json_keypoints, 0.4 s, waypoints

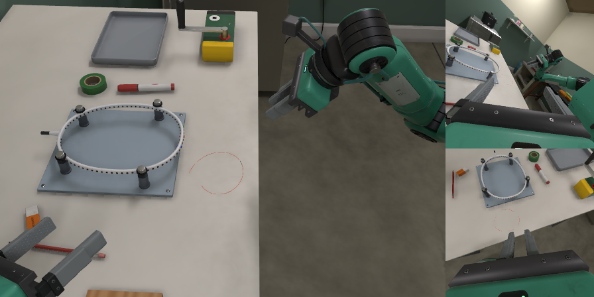R 548 -169 941, 57 16 -80, 44 -89 14, 22. L 586 241 965, 11 -99 -7, -89 -13 44, 110. Camera 218 363 1467, 45 -53 -72, -76 -65 0
{"right": {"points": [479.2, -188.6, 1037.0, 538.5, -150.6, 937.6, 557.2, -187.7, 943.4]}, "left": {"points": [573.1, 360.3, 973.2, 528.0, 233.1, 993.3, 643.8, 249.5, 936.5]}}

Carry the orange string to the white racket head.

{"right": {"points": [546.7, -50.0, 965.2, 573.1, -17.6, 850.8, 595.4, -53.0, 853.6]}, "left": {"points": [572.6, 360.5, 973.6, 527.4, 233.3, 993.5, 643.3, 249.7, 936.9]}}
